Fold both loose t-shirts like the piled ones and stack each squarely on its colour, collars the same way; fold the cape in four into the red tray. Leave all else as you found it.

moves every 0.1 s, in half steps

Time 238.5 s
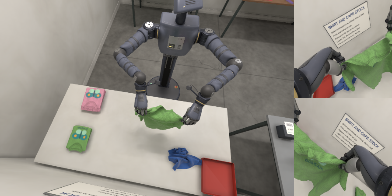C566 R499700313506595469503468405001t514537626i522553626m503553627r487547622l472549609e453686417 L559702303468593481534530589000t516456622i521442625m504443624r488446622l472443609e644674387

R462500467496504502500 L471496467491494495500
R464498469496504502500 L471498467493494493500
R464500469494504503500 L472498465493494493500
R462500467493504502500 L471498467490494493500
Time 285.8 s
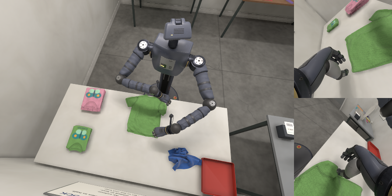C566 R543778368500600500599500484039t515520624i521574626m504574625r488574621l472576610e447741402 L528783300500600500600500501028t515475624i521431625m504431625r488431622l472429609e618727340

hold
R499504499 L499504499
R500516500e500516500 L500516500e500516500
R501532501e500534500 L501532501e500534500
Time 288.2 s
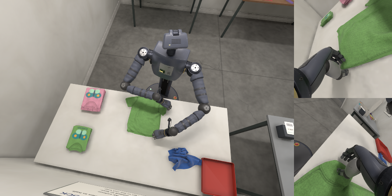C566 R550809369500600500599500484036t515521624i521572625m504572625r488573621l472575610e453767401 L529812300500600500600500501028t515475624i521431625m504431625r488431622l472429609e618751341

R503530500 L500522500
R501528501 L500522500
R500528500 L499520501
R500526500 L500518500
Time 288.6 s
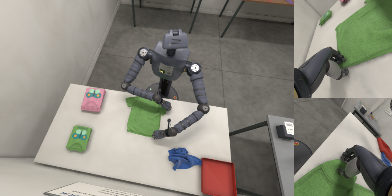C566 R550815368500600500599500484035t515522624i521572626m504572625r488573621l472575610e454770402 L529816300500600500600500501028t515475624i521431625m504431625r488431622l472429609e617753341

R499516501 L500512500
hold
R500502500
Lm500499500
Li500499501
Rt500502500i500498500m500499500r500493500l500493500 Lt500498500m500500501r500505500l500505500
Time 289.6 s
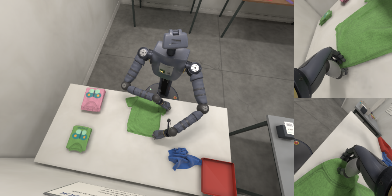C566 R549817369500600500599500484031t515524624i521570625m504571625r488567621l473569610e453771403 L528817300500600500600500501023t515471624i521434625m504433624r488436622l473435609e616754341

R494502500t501510498i500493499m500496500r500497500l500497500 L497506500t500497499i500501500m500501500
Rt501510498i500494499m500495499r500497500l500497500 Lt500500501i500500501m500501501r500499500l500499500
R497500500i500495499m500496499r500497500l500497500 L497504500t500498501i500501501m500503501r500499500l500499500
R496500499t500505499i500496499m500496499r500497500l500497500 Lt500498501i500502501m500503501r500501500l500501500
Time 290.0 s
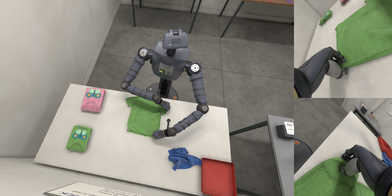C566 R549817369500600500599500484014t516535622i521563624m504566624r488563621l472565610e453771404 L527817300500600500600500501019t515470624i521436625m504435625r488437622l473435609e616754341

R494500500r500497500l500497500 L497506500i500503501m500504501
Rt500503499i500498500m500498500 Lt500497500i500503500m500504500r500503500l500503500
R497500500i500498500m500498500r500498500l500498500 L499506501t500497499i501500500m500501500r500504500l500504500
R497500500t500502500r500498500 L500506500t500492498i500502499m500501499r500505500l500505500
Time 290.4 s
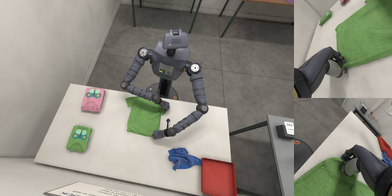C566 R548817369500600500599500484008t516538622i521560624m504563624r488560621l472562610e452771404 L527817300500600500600500501012t516467624i521440625m504439625r488439622l473438609e615754341

R497500500t500502500i500498500m500498500l500498500 L500506500t501488497i500504499m500502500
R496500502t500502500r500498500 L499506501m500501500
R494500500t500502500i500498500m500498500l500498500 L499504501t500494498m500501500
Rt500503500i500498500m500498500r500498500 L500504500t500496499i500503500m500501500r500501500l500501500
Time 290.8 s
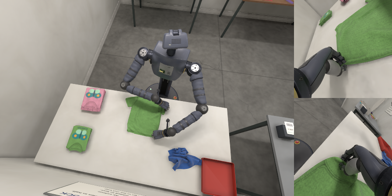C566 R547817369500600500599500484005t516539622i521558624m504561624r488558621l472560610e451771405 L526817300500600500600500501001t516458622i521442624m504441624r488443622l473441609e615754341

R496500499i500498499m500498500l500498500 L497504500i500503499
Rt500503499i500497499m500498500r500498500 Lm500501500r500501500l500501500
Rt500503499m500498500r500498500l500498500 Lt500495498i500503499m500501500r500502500l500502500
Lm500501500
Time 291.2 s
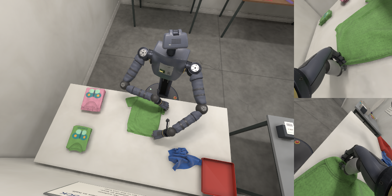C566 R546817369500600500599500484002t516540622i521557624m504559624r488556621l472558610e451771405 L526817300500600500600500501000t516458622i521443624m504442624r488445622l473443609e614754341

Ll500501500
Rt500503499i499497500m500499500r500499500l500499500
hold
Rt500504499m500498500
Ri500496499r500499500l500499500
hold
R497502500t500505499r500498500l500498500
Ri500496499m500498500
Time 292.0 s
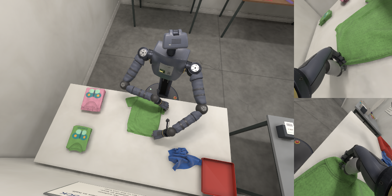C566 R546818369500600500599500484001t516540623i521557625m504557625r488554622l472555610e451771405 L526817300500600500600500501000t516458622i521443624m504442624r488446622l473444609e614754341

Rm500498499
R500500500t500506498i500495498m500497499r500499500
Rl501499500
hold
R500498500
R496484502500500497500 L499496501500500497500
R492472503 L497490500501500496500
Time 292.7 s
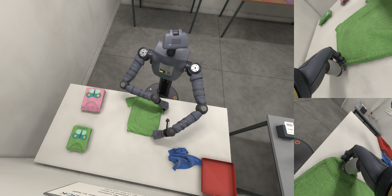C566 R546816369501600500599499484001t516541623i521557625m504556625r488552622l473554610e450770405 L526817300501600500600499501000t516458622i521443624m504442624r488446622l473444609e614754341

R489468506498500496500 L493484502500500494500
R487468507500500494500 L493482502500500494500
R486472506500500494500 L492484503e488484492
R485476505498500496500 L490488502500500494500
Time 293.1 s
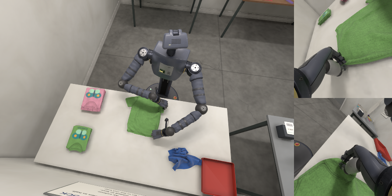C566 R543810371504600500599496484001t516541623i521557625m504556625r488552622l473554610e446768407 L524814301504600500600496501000t515458622i521443624m504442624r488446622l473444609e612751340

R482478505498500493500 L489488500501500493500
R478478506500500492500 L489488500500500492500
R475482509500500492500 L487490502500500492500
R473482508498500490500 L486490503500500492500
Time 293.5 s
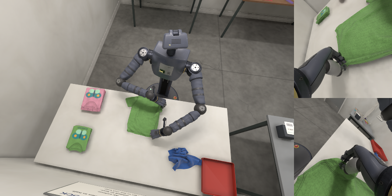C566 R539805372510600499598490484001t516541623i521557625m504556625r488552622l473554610e441767411 L522812301510600500600490501000t515458622i521443624m504442624r488446622l473444609e608748339

R471484508498500490500 L486492503501500490500
R469486507500500492500 L484492502500500489500
R468492508500500492500 L483494501498500490500
R468496508498500490500 L482496502500500492500
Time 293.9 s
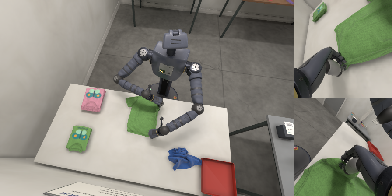C566 R532802373517599498597483484001t516541623i521557625m504556625r488552622l473554610e435766419 L519810301517598500598483501000t515458622i521443624m504442624r488446622l473444609e602746338

R468498508497500489500 L484498502500500489500
R466502507498500487500 L483500503501500487500
R465508508498500487500 L482502502501500487500
R465510508498500487500e477498545 L482504502500500486500
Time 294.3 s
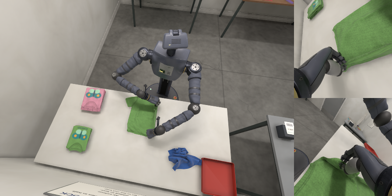C566 R526802375526597496595474484001t516541623i521557625m504556625r488552622l473554610e429767429 L515810302526597501597474501000t515457622i521443624m504442624r488446622l473444609e594745338

R465514508498500487500 L482504502500500486500
R466514507498500487500 L483502503498500487500
R480508503
R494504500500500497500 L496500502500500497500
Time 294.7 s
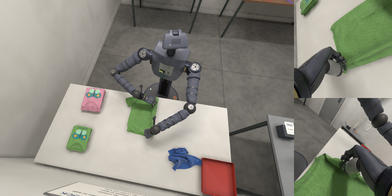C566 R519805376534594494593466484001t516541623i521557625m504556625r488552622l473554610e426767437 L512810302534594500594466501000t515457622i521443624m504442624r488446622l473444609e586744338

hold
R503500500
hold
hold
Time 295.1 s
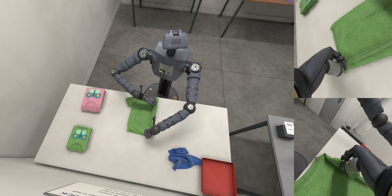C566 R520805376534594494593466484001t516541623i521557625m504556625r488552622l473554610e426767437 L512811302535594500594465501000t515457622i521443624m504442624r488446622l473444609e586744339

R500498503 L499500501
L499500501
hold
hold
hold
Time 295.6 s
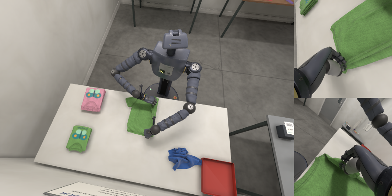C566 R520805376534594494593466484001t516541623i521557625m504556625r488552622l473554610e426767437 L512811302534594500594466501000t515457622i521443624m504442624r488446622l473444609e586744339

R492504503498500496500 L493500502500500497500
R483510503498500490500 L489502503501500493500
R477512504498500490500 L487504502501500490500
R477512504498500490500 L486506500500500489500
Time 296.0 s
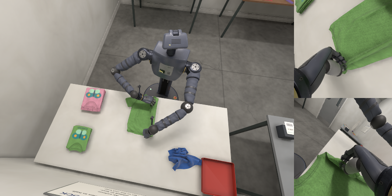C566 R516806377539592493590460485001t516541623i521557625m504556625r488552622l473554610e426768441 L510811303539592501592461501000t515457622i521443624m504442624r488446622l473444609e581743340

R483512503498500490500 L489508500498500490500
R486514503498500490500 L490508502500500492500
R486514503498500490500 L492506500500500492500
R484514502498500490500 L490506502500502492500
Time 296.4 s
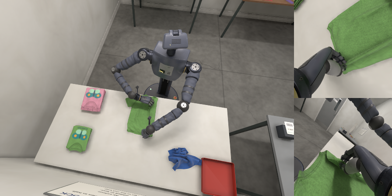C566 R513809377546588492587453485001t516541623i521557625m504556625r488552622l473554610e426770446 L508813303546589501589454501000t515457622i521443624m504443624r488446622l473444609e573744342

R486516503498500490500 L490508502500500492500
R486516503498500490500 L490510502498500493500
R489516503498500490500 L492512500498500493500
R490516502500500492500 L494510500501500493500
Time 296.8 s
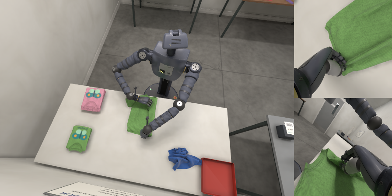C566 R510812378553585491583447486001t516541623i521557625m504556625r488552622l473554610e427773450 L506815303551586500586449501000t515457622i521443624m504443624r488446622l473444609e566744345

R496512502 L496506502501500496500
hold
hold
hold
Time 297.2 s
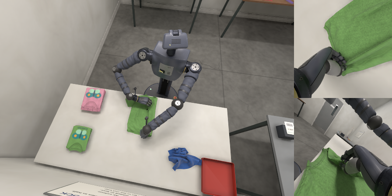C566 R510813378554584491583446486001t516541623i521557625m504556625r488552622l473554610e427774451 L506815303552586501586448501000t515457622i521443624m504443624r488446622l473444609e563745347

hold
hold
R499500499 L501500499
hold
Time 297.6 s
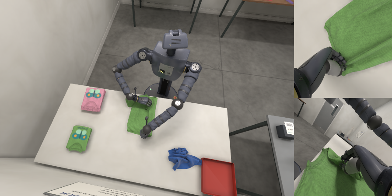C566 R510814378554584491583446486001t516541623i521557625m504556625r488552622l473554610e427774451 L506815303551586501586448501000t515457622i521443624m504443624r488446622l473444609e563745346

hold
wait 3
R499500501499500501500 L496498502500500503500
R496500502499500504500 L490498502500500508500t501496499
R490498502502500510500t500502500i500498500m501500500r500503500l499503500 L487498502499500513500t500499500i500501500m500499500r500498500l500498500
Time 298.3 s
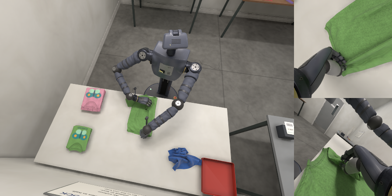C566 R509814378552585491584447486001t516541623i521557625m504556625r488552622l473554610e427774451 L505815303549587501587451501000t515457622i521443624m504443624r488446622l473444609e564745346

R486496503505500515500t500495501i500502500m500503500r500507500l499507500 L486498503501500517500t500507502i500497501m500496501r500494500l500494500
R482496505503500520500t499483502i500513501m500514501r500518500l499513500 L486496503501500520500t500516502i500490501m500491501r500492499l499488500
R479498505502500518500t499491501i500505500m500505500r500507500l500508500e483470495 L489496503499500518500t500512502i500494501m500496501r500493500l500493500e532498486
R479498505502500516500t499487500i500511500m500510500r500510500l499512500 L490498502499500516500t500512501i500492500m500494500r500491500l500492500
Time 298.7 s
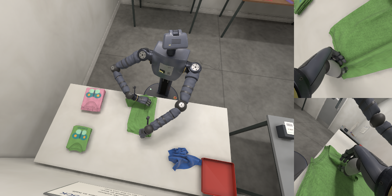C566 R505813379541591493590458485021t515529624i521565626m504566625r488566622l472564610e424768450 L502815304537593500593463501017t515469624i521436625m504436625r488438621l472434609e571746343

R479500505503500514500t500497500i500502500m500501500r500502500l501505500 L490498502499500513500t500504500i500498500m500498500r500495500l500497500
R482500505503500514500t500493500i500507500m500506500r500507500l501508500 L492500503500500511500t500504500i500497500m500496500r500495500l500496500
R482500505502500516500t500497500i500503500m500503500r500504500l501503500 L493500502500500511500i500498500
R480500503502500516500t500496500i500504500m500504500r500504500l500504500 L493500502500500511500
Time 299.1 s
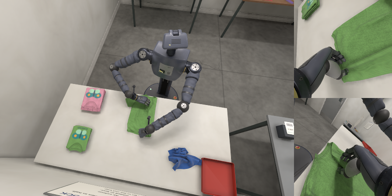C566 R501813380531595495594468484031t515524624i521570625m504570625r488571622l473572610e422764449 L499815304529596500596471501026t515474624i521433625m504433625r488432622l472430609e575746342

R480502503503500514500r500502500 L493500502500500511500t500501500m500499500r500499500l500499500
R482502505503500514500 L493502502500500511500
R482502505502500516500m500501500r500501500 L493502502500500511500t500501500m500499500r500499500l500499500
R480502503502500516500l500501500 L493500502500500511500
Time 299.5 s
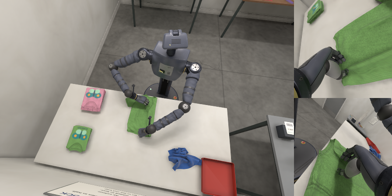C566 R496814381520598496596479484035t515522624i521572625m504572625r488573622l472574610e421762449 L497815304521598500598479501027t515474624i521432625m504432625r488431622l472429609e578748341

R480500503503500514500 L494500503500500511500
R480500506503500511500 L492500503500500511500
R480498506502500510500 L489498503499500510500
R480498506500500508500 L487496502500500508500
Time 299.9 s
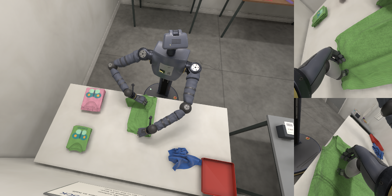C566 R491814382511599498598488483036t515521624i521572625m504572625r488573622l472575610e420759449 L495815305513599500599487501028t515475624i521432625m504431625r488431622l472429609e580750341

R479498508502500507500 L487496502500500508500
R480496506502500507500 L490496502499500510500
R483494503502500507500 L493496502499500510500
R486492500502500507500 L496494502
